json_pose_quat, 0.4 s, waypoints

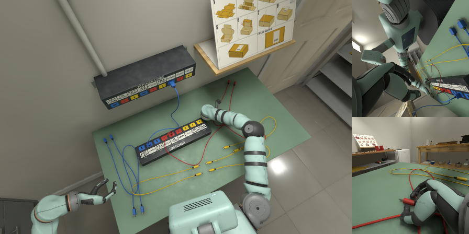R 570 -479 816, 21 -71 -67, -96 -28 0, 12, tips 14 22 90, 14 57 91, 5 36 62. L 455 249 1076, 56 -66 -50, 77 64 0, 23, tips 12 -21 105, 18 -57 105, 3 -57 105. Base. Camera 248 33 1806, 43 -18 -88, -44 -90 -3
{"right": {"position": [0.570, -0.479, 0.816], "rotation": [0.244, 0.731, -0.548, 0.326], "gripper": 0.012, "thumb": [0.014, 0.022, 0.090], "index": [0.014, 0.057, 0.091], "middle": [0.005, 0.036, 0.062]}, "left": {"position": [0.455, 0.249, 1.076], "rotation": [0.453, 0.368, 0.784, -0.211], "gripper": 0.023, "thumb": [0.012, -0.021, 0.105], "index": [0.018, -0.057, 0.105], "middle": [0.003, -0.057, 0.105]}, "base": [0.000, 0.000, 0.000]}

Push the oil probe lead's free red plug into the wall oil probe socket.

{"right": {"position": [0.570, -0.480, 0.810], "rotation": [0.243, 0.731, -0.548, 0.327], "gripper": 0.013, "middle": [0.006, 0.037, 0.062]}, "left": {"position": [0.455, 0.249, 1.075], "rotation": [0.452, 0.367, 0.785, -0.211], "gripper": 0.022, "thumb": [0.013, -0.021, 0.105], "index": [0.017, -0.056, 0.106], "middle": [0.003, -0.058, 0.105]}}
